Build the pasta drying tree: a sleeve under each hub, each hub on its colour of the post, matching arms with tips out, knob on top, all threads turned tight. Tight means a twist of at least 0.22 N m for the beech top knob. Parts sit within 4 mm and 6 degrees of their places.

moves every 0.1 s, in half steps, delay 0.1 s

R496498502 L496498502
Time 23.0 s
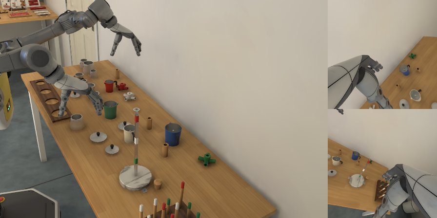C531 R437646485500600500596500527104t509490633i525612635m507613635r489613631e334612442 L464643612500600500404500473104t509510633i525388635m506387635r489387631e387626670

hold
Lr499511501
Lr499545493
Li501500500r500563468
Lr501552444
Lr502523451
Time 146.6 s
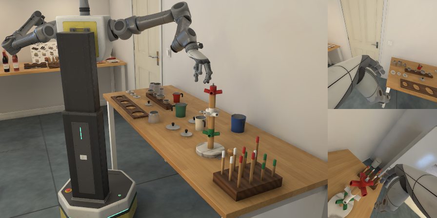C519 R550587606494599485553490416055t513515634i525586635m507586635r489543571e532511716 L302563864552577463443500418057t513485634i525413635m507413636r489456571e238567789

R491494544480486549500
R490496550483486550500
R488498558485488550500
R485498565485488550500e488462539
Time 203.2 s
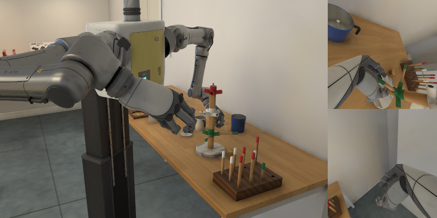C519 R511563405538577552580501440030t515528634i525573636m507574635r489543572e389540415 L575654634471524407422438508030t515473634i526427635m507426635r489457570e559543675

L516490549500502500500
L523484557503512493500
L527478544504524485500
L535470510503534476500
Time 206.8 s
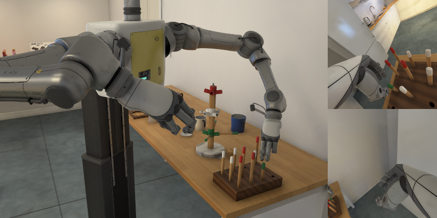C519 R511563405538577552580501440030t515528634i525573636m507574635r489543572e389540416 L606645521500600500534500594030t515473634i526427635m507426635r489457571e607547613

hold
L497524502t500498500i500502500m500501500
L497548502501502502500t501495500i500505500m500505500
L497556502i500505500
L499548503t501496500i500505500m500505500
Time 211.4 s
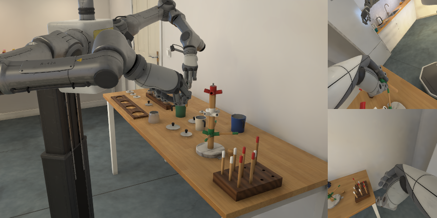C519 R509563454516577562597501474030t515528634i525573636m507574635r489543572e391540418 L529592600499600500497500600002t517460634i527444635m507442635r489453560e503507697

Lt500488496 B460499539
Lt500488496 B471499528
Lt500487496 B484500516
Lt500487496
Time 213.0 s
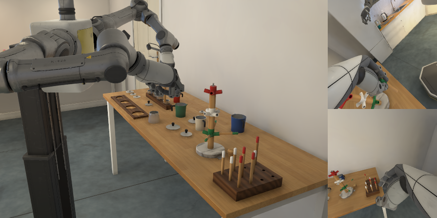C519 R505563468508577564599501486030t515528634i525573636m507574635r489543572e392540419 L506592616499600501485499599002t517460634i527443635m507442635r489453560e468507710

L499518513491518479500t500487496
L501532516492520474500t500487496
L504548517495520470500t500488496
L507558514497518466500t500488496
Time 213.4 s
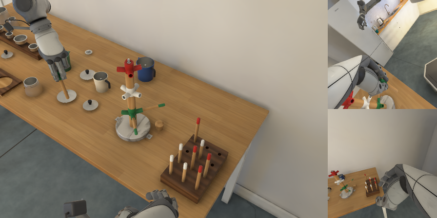C546 R495634317474577559592501540030t515528634i525573636m507574635r489543572e425610216 L419666446512599502445505583002t517460634i527443635m507442635r489453560e333583505

L505568514517516469500t500488496
L508572512519514469500t500487496
L512576512521512469500t500487496
L514578509521510469500t500487495i497507497
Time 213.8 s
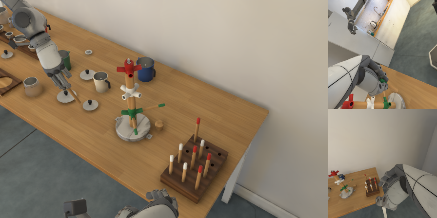C546 R495634317474577559592501540030t515528634i525573636m507574635r489543572e425610216 L421680449534594511457505590002t517460634i527443635m507442635r489453560e332592506

L516578507523510471500t500488495
L518576505523510471500t500488495
L520572503523510471500t500488496
L520572505525508471500t500487496
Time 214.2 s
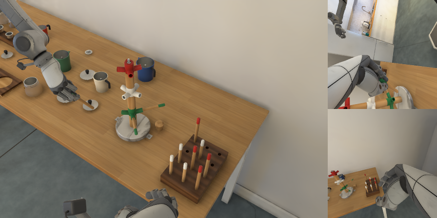C546 R494634317474577559592501540030t515528634i525573636m507574635r489543572e425610216 L426696451553582521464499593002t517460633i526443635m507442635r489453560e341599507

L518568505527508473500t500487496
L516564505527506473500t500487496e536570493
L516558503525506473500t500488496
L516552503525506471500t499488496
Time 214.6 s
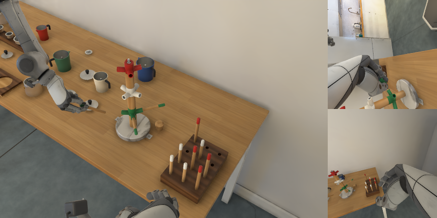C546 R495634317474577559592501540030t515528634i525573636m507574635r489543572e425610216 L431709453569565531469488594002t517460634i526443635m507442635r489453560e354608506

L516544501527506471500t499487496
L514538499527504473500t499487496
L510528500523504475500t499487496e519552485
L506520502521502479500t499487496e514542487
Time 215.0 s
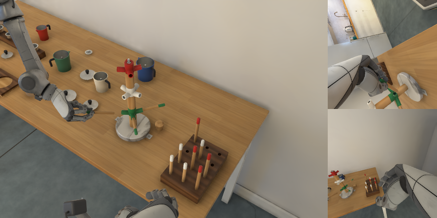C546 R495634317474577559592501540030t515528634i525573636m507574635r489543572e425610216 L435718453582543538469477592002t517460634i526443635m507442635r489453560e358622503

L502512502515502483500t499487496e512530490
L500508500510500490500t499487496e506520494
L498502500506500494500t499487496
Lt499487496
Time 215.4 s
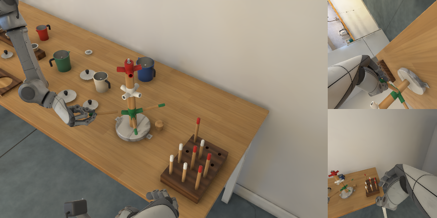C546 R495634317474577559592501540030t515528634i525573636m507574635r489543572e425610216 L437721454587529541468470590002t517460634i526443635m507442635r489453560e360629501

Lt499487496
Lt499487496i498507498
Lt502488496r500502500
Li499506498m500505498
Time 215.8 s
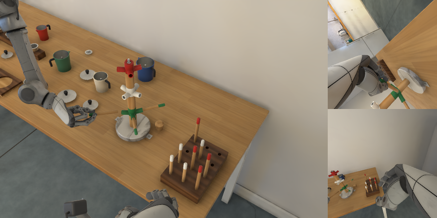C546 R495634317474577559592501540030t515528634i525573636m507574635r489543572e425610216 L437721453587527541467469589002t517460634i526443636m507442635r489453560e360630501

Lr500502501
hold
Lr500501501
Lr500502501
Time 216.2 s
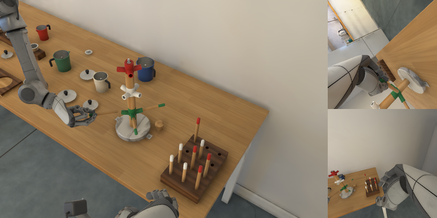C546 R495634317474577559592501540030t515528634i525573636m507574635r489543572e425610216 L437721453587527541467469589002t517460634i527443636m507441636r489456561e360630501

hold
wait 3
L504498502498504500500
L510498504498508500500
L514498503498510500500
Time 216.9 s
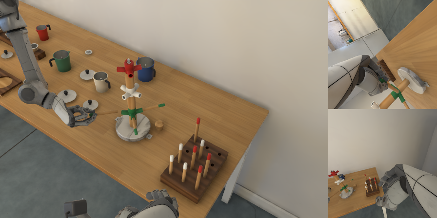C546 R495634317474577559592501540030t515528634i525573636m507574635r489543572e425610216 L437721453587528540468470590002t517460634i527443636m507441636r489457562e360629501

L514500503498510500500
L512500502
L508500502498502500500
L504500502498502500500
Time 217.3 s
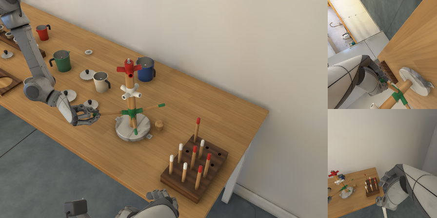C546 R495634317474577559592501540030t515528634i525573636m507574635r489543572e425610216 L441721454590528534474471592002t517460634i527443636m507441636r489457562e362627501

L504500504498506498500
L499502514498514494500
L495506528496524492500e508488500
L495508534496528492500e508490500
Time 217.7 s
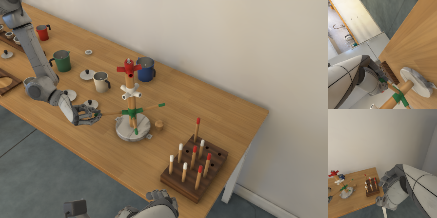C546 R495634317474577559592501540030t515528634i525573636m507574635r489543572e425610216 L442721455592527530478473594002t517460634i527443636m507441636r489457562e364627501

L497508532496524492500e512494498
L497506518498514496500
hold
L498498500
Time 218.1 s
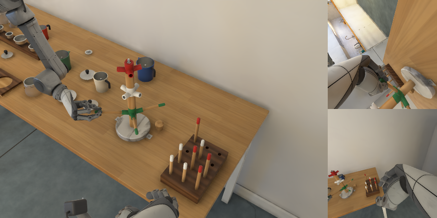C546 R495634317474577559592501540030t515528634i525573636m507574635r489543572e425610216 L441723460596523514492476597002t517460634i527443636m507441636r489457562e365625501

hold
L496498500
L486496499
L478492495500498500500
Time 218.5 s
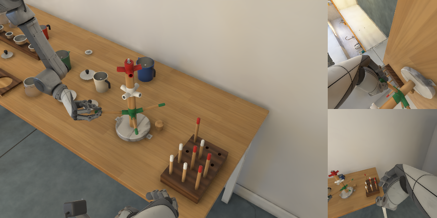C546 R495634317474577559592501540030t515528634i525573636m507574635r489543572e425610216 L441723460596523514492476597002t517460634i527443636m507441636r489457562e365625501

L479490485502486504500
L487488474504476506500
L491488470504472508500
L493490474504474508500
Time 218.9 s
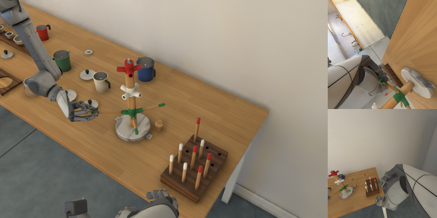C546 R495634317474577559592501540030t515528634i525573636m507574635r489543572e425610216 L438721457594525523484474595002t517460634i527443636m507441636r489457562e359626502

L495494486502484506500
hold
L498498500
hold
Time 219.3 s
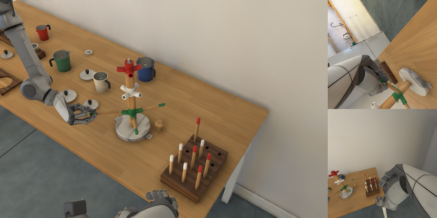C546 R495634317474577559592501540030t515528634i525573636m507574635r489543572e425610216 L437720454589529534474472592002t517460634i527443636m507441636r489457562e355629503

hold
hold
L510502498502500498500
L522504495
L520504495
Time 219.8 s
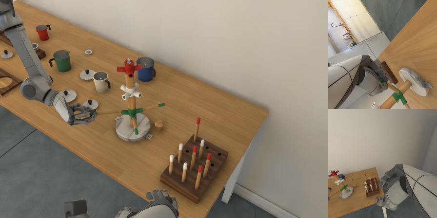C546 R494634317474577559592501540030t515528634i525573636m507574635r489543572e425610216 L438721454590528534474471592002t517460634i527443636m507441636r489457562e355630502

L512502498
L506500500500502498500
L504500504498504496500
L499502516498514494500
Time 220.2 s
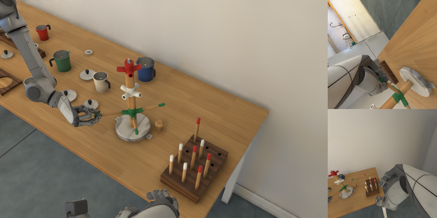C546 R495634317474577559592501540030t515528634i525573636m507574635r489543572e425610216 L442721453590527534474471592002t517460634i527443636m507441636r489457562e357631501

L495506528496524492500
L495508534496528492500
L497510532496524492500
L499506518498516496500
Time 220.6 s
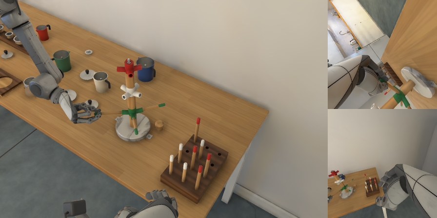C546 R494634317474577559592501540030t515528634i525573636m507574635r489543572e425610216 L441722457595523521485475596002t517459634i527443636m507441636r489457562e361628502

hold
hold
L496498500
hold
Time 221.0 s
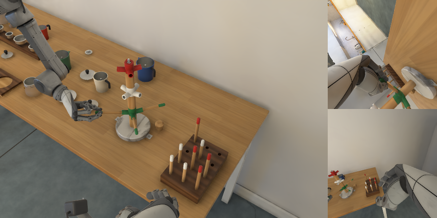C546 R495634317474577559592501540030t515528634i525573636m507574635r489543572e425610216 L442723459597522514492476597002t517459634i527443636m507441636r489457562e363627501

hold
L498500502
hold
hold
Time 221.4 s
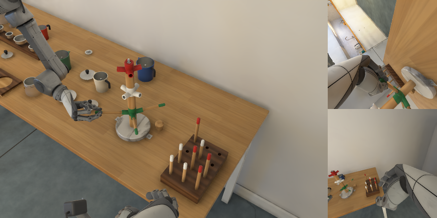C546 R495634317474577559592501540030t515528634i525573636m507574635r489543572e425610216 L442723459597522514492476597002t517459634i527443636m507441636r489457562e363627501

hold
L508502508500502498500
L518506511500504496500
L522506511
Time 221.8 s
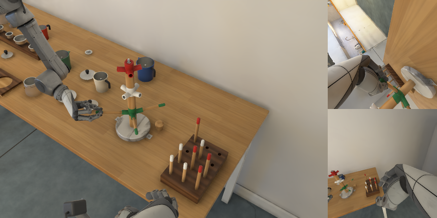C546 R494634317474577559592501540030t515528634i525573636m507574635r489543572e425610216 L443724460597521513492476597002t517459634i527443636m507441636r489457562e364627501

L518504505
L510500504500500500500
hold
hold
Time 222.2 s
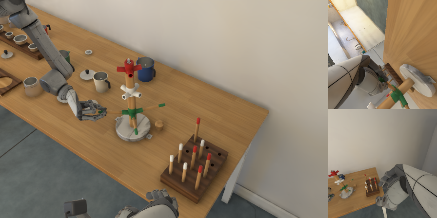C546 R495634317474577559592501540030t515528634i525573636m507574635r489543572e425610216 L446725461597520512493476597001t517459634i527443636m507441636r489457562e367628500

L500500500
Lt502492497i499504498m500504498r500501501
Lt501497499i499501499m500502499r500501500
Lt500501500i500499500m500501500r500499500
L500498500m500500499r500499499
Lt500501500i500499500m500499500
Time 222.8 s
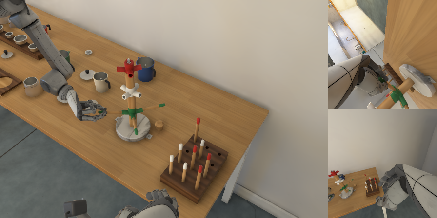C546 R495634317474577559592501540030t515528634i525573636m507574635r489543572e425610216 L446725461597520512493476597003t517460634i527442635m507440636r489458562e367628499

Lt500501500i500499500
Lt500503500i500497500m500497500
Lt499507500i500491500m500491500r500500503
Lt498510500i499486499m500488499r500500506
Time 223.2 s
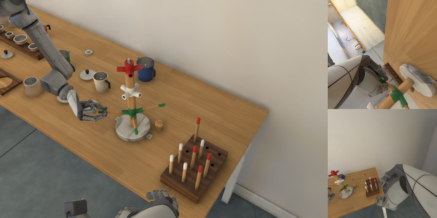C546 R495634317474577559592501540030t515528634i525573636m507574635r489543572e425610216 L446725461597520512493476597007t516462634i527440636m507438636r489457562e367628499

Lt498510500m500490499r500500507
Lt499506500i499494500m500495500r500499505
Lt500502500r500499504
L494498500t500499500
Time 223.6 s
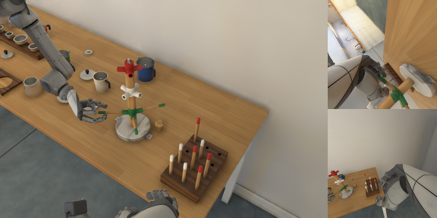C546 R495634317474577559592501540030t515528634i525573636m507574635r489543572e425610216 L446725461597520512493476597031t515473634i526427635m507426635r489457569e367628499

L472494495
L446490490498498500500e474492511
L433484486492490502500e457492516
L439480482486480505500
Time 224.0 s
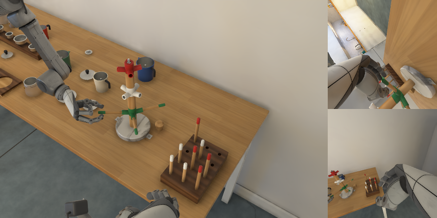C546 R495634317474577559592501540030t515528634i525573636m507574635r489543572e425610216 L441724460597521512493476597030t515472634i526426635m507426636r489456571e364627501

L461478479476470509500
L487476474470464511500
L509474470466460511500
L521472463464460511500
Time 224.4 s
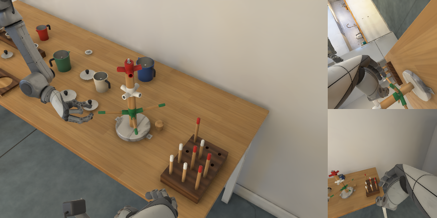C546 R494633317474577559592501540030t515528634i525573636m507574635r489543572e425610216 L433720456592529527475490596030t515472634i526427635m507426636r489456571e353628503

L532470459464462511500e502528492
L542468456462464511500e518526489
L552468452462464511500e533528485
L560470450462464511500e545530480
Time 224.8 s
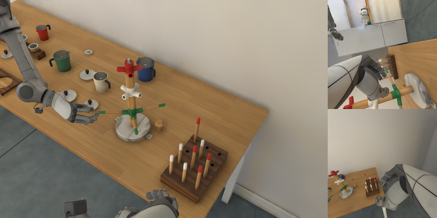C546 R495634317474577559592501540030t515528634i525573636m507574635r489543572e425610216 L439715449578546542449510585030t515472634i526427635m507426636r489456571e352633502

L568470447462466511500e557530474
L574468445460466511500e567528469
L580468445460466511500e575524465
L584470445462464513500e583522459
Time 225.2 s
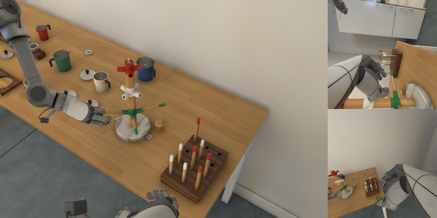C546 R495634317474577559592501540030t515528634i525573636m507574635r489543572e425610216 L453710439562565544428525565030t515472634i526427635m507426636r489456571e363639497

L588472445462464513500e586520451
L592472445462464511500e588518445
L594474446462464511500e588516439
L594476446464462511500e586514433
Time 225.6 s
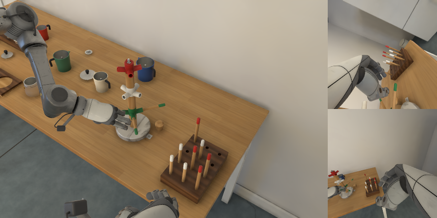C546 R495634317474577559592501540030t515528634i525573636m507574635r489543572e425610216 L470706428544581537412531536030t515472634i526427635m507426636r489456571e380643488

L594480448464460513500e583514427
L592482451466460513500e579512421
L588488453468458513500e575512417
L584490457470458511500e571510411
